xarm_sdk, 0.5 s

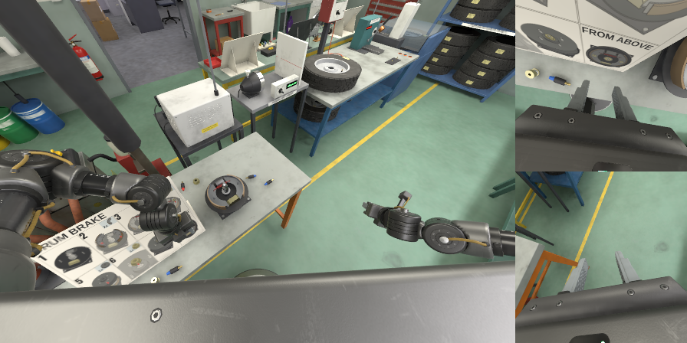R 389 -487 136, 59 -27 -76, -42 -91 0, 50. L 326 260 117, 5 1 -100, 57 -82 2, 42. Base. Camera 123 -4 785, 59 -3 -81, -5 -100 0
right.set_servo_cartesian([388.6, -486.8, 135.6, -179.8, -40.1, -25.1])
right.set_gripper_position(389)
left.set_servo_cartesian([325.7, 260.4, 117.4, 178.7, -2.4, 35.0])
left.set_gripper_position(327)
base.move(0.0, 0.0, 0.0)

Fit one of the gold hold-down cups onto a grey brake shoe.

right.set_servo_cartesian([388.6, -487.0, 135.4, -179.8, -40.1, -25.1])
left.set_servo_cartesian([243.3, 345.9, 78.1, 180.0, -0.3, 35.1])
